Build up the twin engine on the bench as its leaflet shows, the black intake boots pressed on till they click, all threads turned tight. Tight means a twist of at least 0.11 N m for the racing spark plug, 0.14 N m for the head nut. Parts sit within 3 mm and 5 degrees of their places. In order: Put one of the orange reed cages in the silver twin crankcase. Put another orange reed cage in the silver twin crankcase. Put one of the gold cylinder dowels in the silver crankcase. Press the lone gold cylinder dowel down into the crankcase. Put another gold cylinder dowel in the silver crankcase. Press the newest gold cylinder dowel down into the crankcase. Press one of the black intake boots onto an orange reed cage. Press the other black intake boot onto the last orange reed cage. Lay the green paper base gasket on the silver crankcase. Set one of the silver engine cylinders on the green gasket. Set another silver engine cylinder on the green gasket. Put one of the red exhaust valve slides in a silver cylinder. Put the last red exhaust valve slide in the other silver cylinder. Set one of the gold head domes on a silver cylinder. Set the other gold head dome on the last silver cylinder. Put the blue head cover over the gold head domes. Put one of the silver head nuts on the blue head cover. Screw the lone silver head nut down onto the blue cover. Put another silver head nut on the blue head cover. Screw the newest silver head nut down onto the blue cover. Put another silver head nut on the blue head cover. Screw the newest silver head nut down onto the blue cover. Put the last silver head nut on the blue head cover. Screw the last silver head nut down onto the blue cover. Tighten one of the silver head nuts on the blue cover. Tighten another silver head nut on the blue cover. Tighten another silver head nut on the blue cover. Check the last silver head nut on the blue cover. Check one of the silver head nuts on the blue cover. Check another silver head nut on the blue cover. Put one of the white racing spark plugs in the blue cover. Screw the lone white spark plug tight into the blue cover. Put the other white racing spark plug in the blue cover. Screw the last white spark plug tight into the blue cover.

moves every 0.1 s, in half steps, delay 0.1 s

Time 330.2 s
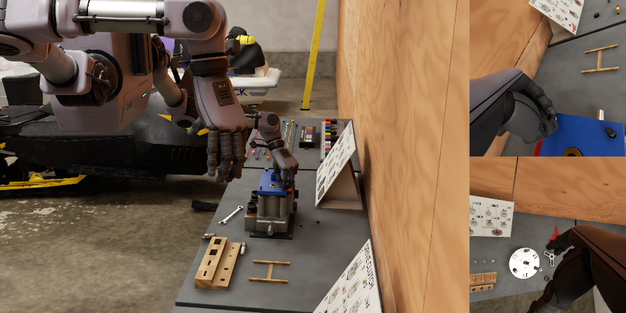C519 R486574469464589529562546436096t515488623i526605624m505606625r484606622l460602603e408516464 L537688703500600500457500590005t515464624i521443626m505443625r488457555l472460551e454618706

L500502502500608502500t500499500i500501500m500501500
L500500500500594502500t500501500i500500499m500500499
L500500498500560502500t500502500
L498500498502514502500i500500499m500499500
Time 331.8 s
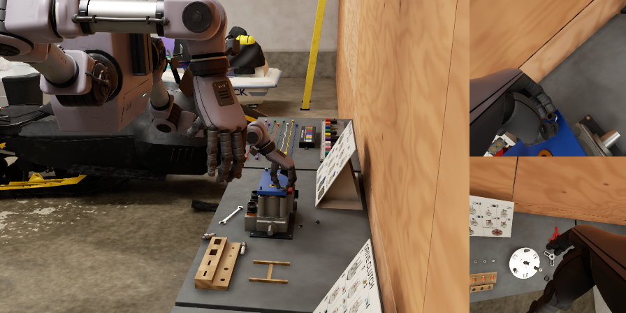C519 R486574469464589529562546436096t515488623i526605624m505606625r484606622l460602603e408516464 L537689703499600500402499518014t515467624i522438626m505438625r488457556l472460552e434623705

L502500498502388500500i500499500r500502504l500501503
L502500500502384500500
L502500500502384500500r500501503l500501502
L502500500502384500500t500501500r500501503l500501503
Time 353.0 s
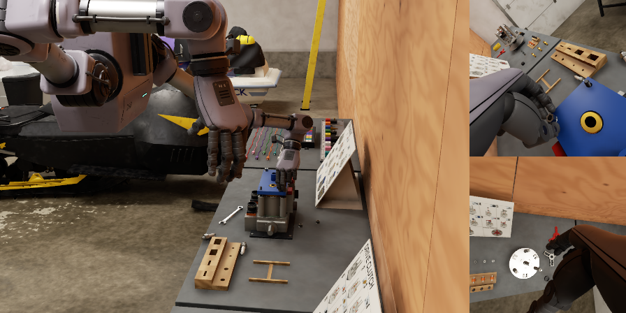C519 R487574469464589529562546436096t515488623i526605624m505606625r484606622l460602603e408516464 L537689703500600500532500595014t516468623i522437625m505441625r488457556l472460551e486610687

L496502500500414498500
L498502498500398498500
L498500498498388498500
L498500498498388498500
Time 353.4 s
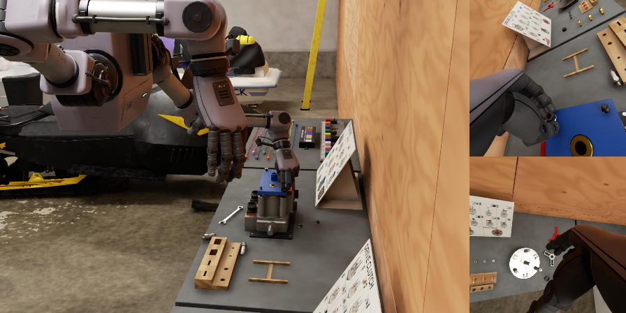C519 R486574469464589529562546436096t515488623i526605624m505606625r484606622l460602603e408516464 L537689703499600502467498594012t516467623i522438626m505441625r488458557l472460551e462618701

L498500498498392498500i500501499
L500500500498398496500i500503499
L500500502500402496500
L500500500500404498500i500504499
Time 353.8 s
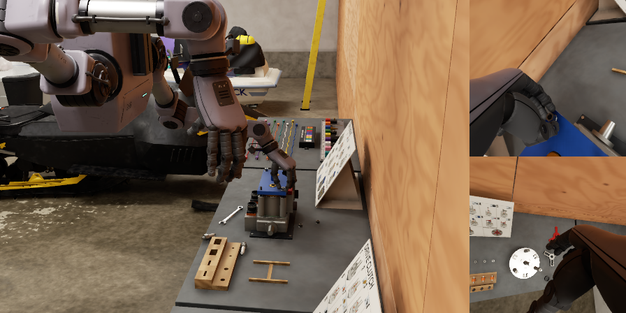C519 R487574469464589529562546436096t515488623i526605624m505606625r484606622l460602603e408516464 L537689703499600500411499545013t516467623i522436626m505441625r488458557l472460551e440619709

L502500496500404498500i500504499
L502500498502398498500
L500500498502392498500
L500500500502386498500
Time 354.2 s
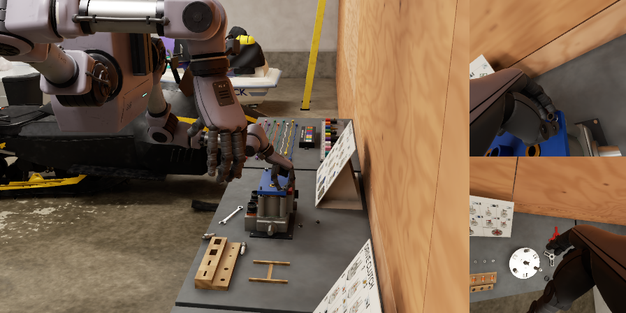C519 R486574469464589529562546436096t515488623i526605624m505606625r484606622l460602603e408516464 L537689703499600500403499475011t516467623i522439626m505441625r488458557l472460551e432628698

L502500500502382500500
L500500500502384500500
L502500498502386500500i500499500
L502500498502384502500
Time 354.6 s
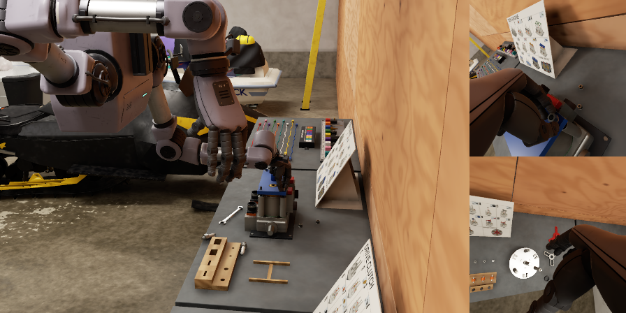C519 R486574469464589529562546436096t515488623i526605624m505606625r484606622l460602603e408516464 L537689703500600499454500411011t515468624i522440625m505441625r488458557l472460551e441637679

L502500498502386502500
L500500500500384502500i500498501
L500500500500384502500t500501500i500499500r500501505l501502504
L500500500500384502500t500501500i500503500m500503500r500502510l501503509
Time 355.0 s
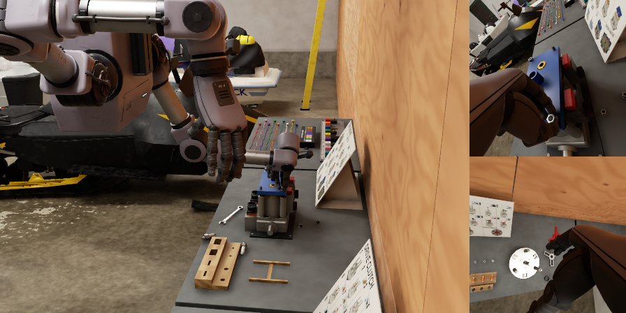C519 R486574469464589529562546436096t515488623i526605624m505606625r484606622l460602603e408516464 L537689703501600499535499406012t515468624i522441625m505441625r488458557l472460551e462635667

L500500500500386502500i500504500m500504500
L498498500500416502500t500501500m500502500r500501505
L498498498500456502500t500499500i500499500r500500501l500500501
L498500498500516502500t500494499i500501499m500502499r500500499l500500499
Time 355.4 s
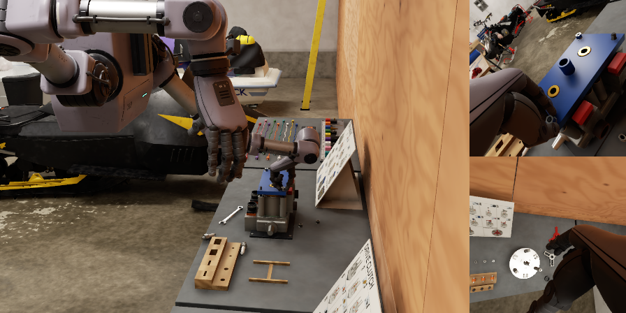C519 R487574470464589529562546436096t515488623i526605624m505606625r484606622l460602603e408516464 L537689703500600500587500450010t515469624i521443625m505444625r489460566l473463560e482623666

L502500498500572502500t501490498i500503498m500503498r500500497l500500497
L498504498500604500500t501490498m500504498
L498502500500614500500t500491497i500505498m500504498r500500497l500500497
L498500500500616500500t500490497i500506498m500504498r500500497l500500498
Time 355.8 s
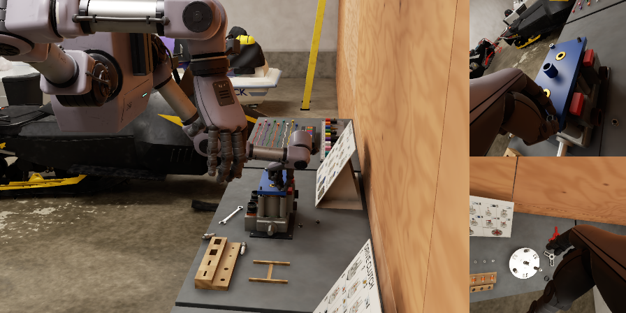C519 R487574469464589529562546436096t515488623i526605624m505606625r484606622l460602603e408516464 L537689703500600500550500413006t516465624i521443624m505445624r489460563l473463557e473630665

L498500500500616500500l500500498
L496500500500616498500t499490497i499507498m500505498r500500497l500500498
L496500502500614498500l500499498
L496500502502616498500t499490497r500499497l500499498
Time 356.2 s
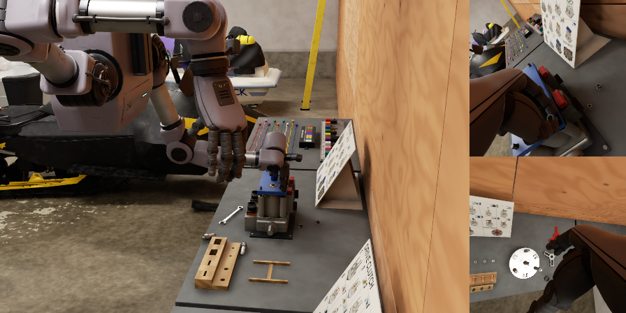C519 R487574469464589529562546436096t515488623i526605624m505606625r484606622l460602603e408516464 L537689703500600500459500409005t516465623i521443625m505446624r489460560l473462554e445638675

L498500502502614498500
L496500502500614500500t499489497r500499498l500499498
L496500502498616500500
L496500502498608500500i499508497r500499498
